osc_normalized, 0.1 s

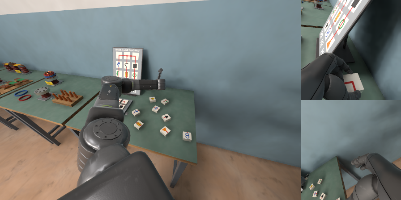R 461 -61 372, -22 87 -45, 97 14 -20, 96, tips 15 -12 123, 21 106 124, 4 106 125, -13 107 122, -28 104 102. L 460 704 81, 57 50 -65, 65 -76 -1, 24, tips 15 -20 124, 16 -73 125, 7 -44 66, -10 -41 58, -21 -40 53. Base. Head 57 39. Camera 57 74 546, 40 65 -65, 84 -54 -3

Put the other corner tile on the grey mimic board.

[0.000, 0.000, 0.000, 0.000, 0.000, 0.000, -1.00, 0.000, 0.000, 0.000, 0.000, 0.000, 0.000, 0.000, 0.000, 0.000, 0.000, 0.000, 0.000, 0.000, 0.000, 0.000, -0.067, -0.058, 0.000, 0.008, 0.006, 0.000, 0.81, 0.000, 0.000, 0.000, 0.000, 0.000, 0.000, 0.000, -0.006, -0.009, 0.001, -0.005, -0.011, 0.000, 0.000, 0.000, 0.000, 0.000, 0.000, 0.000, 0.000]
